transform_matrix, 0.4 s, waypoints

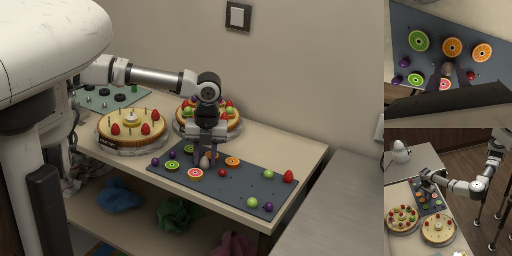R 722 -58 32, 0 0 -100, 49 -87 0, 34. Base. Camera -147 -550 729, 73 45 -51, 54 -84 3
matrix: 0.871 0.492 -0.003 0.722 0.492 -0.871 -0.001 -0.058 -0.003 -0.001 -1.000 0.032; gripper: 0.034
base: 0.000 0.000 0.000

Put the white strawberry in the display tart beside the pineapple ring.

matrix: 0.870 0.493 -0.001 0.722 0.493 -0.870 -0.001 -0.058 -0.001 0.000 -1.000 0.025
